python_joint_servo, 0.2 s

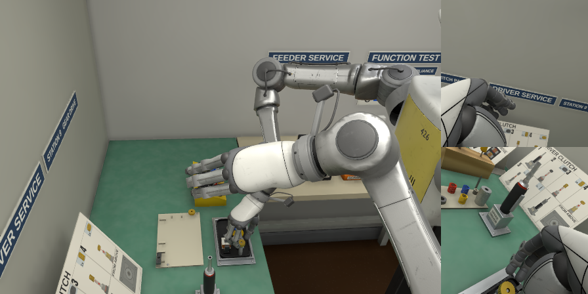R joints 77 42 -123 116 0 -45 107, 517 -38 881, 3 1 -100, 78 62 3, 31, tips 15 27 134, 26 74 135, 6 74 135, -11 43 71. L joints 45 75 -7 135 68 -79 105, 586 265 1394, 34 -66 -67, -90 -43 -3, 104, tips 9 10 133, 25 -112 135, 7 -113 135, -11 -113 131. Torso joints 833. Camera 600 762 1776, 0 -83 -56, -100 -2 4
right.servo_j([1.351, 0.727, -2.138, 2.020, -0.003, -0.780, 1.866])
right.gripper.move(0.031)
right.move_thumb(0.015, 0.027, 0.134)
right.move_index(0.026, 0.074, 0.135)
right.move_middle(0.006, 0.074, 0.135)
right.move_ring(-0.011, 0.043, 0.071)
left.servo_j([0.786, 1.307, -0.115, 2.352, 1.193, -1.377, 1.833])
left.gripper.move(0.104)
left.move_thumb(0.009, 0.010, 0.133)
left.move_index(0.025, -0.112, 0.135)
left.move_middle(0.007, -0.113, 0.135)
left.move_ring(-0.011, -0.113, 0.131)
torso.move(0.833)

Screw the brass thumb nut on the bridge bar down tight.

right.servo_j([1.353, 0.759, -2.156, 1.917, -0.139, -0.473, 1.770])
right.move_thumb(0.014, 0.026, 0.134)
right.move_index(0.026, 0.073, 0.135)
right.move_ring(-0.010, 0.043, 0.071)
left.servo_j([0.789, 1.308, -0.115, 2.351, 1.195, -1.378, 1.832])
torso.move(0.832)
